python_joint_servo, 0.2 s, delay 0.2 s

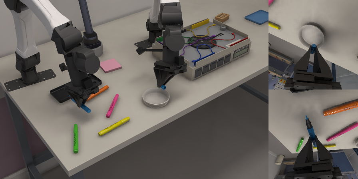R joints 16 9 110 47 91 3, 366 -209 51, 23 6 -97, -23 97 0, 14. L joints 26 24 90 46 88 41, 428 82 62, 29 -19 -94, -22 94 -25, 13. Camera 1299 -520 822, -70 39 -60, 50 86 -2
right.servo_j([0.287, 0.154, 1.926, 0.821, 1.581, 0.060])
right.gripper.move(0.014)
left.servo_j([0.452, 0.415, 1.577, 0.801, 1.531, 0.716])
left.gripper.move(0.013)

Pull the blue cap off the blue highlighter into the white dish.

right.servo_j([0.287, 0.154, 1.936, 0.789, 1.591, 0.052])
right.gripper.move(0.004)
left.servo_j([0.452, 0.415, 1.594, 0.777, 1.544, 0.710])
left.gripper.move(0.003)
